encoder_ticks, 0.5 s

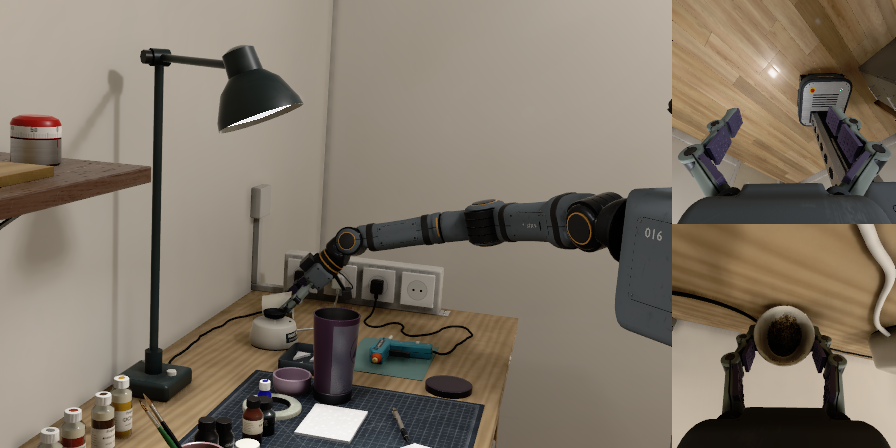R joints -12 80 43 104 -33 -29, 398 -857 35, 53 -41 -74, 49 86 -13, 62. L joints -1 136 118 132 -70 20, 402 336 235, 0 0 -100, 0 -100 0, 106. Torso joints 573. Camera 1303 909 612, -50 -85 -19, -87 50 6
1917,2958,2539,3231,1667,1720,62,2038,3592,3390,3547,1256,2281,106,573

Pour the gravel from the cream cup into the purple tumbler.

2014,2966,2553,3102,1551,1583,58,2039,3590,3390,3546,1255,2281,106,573
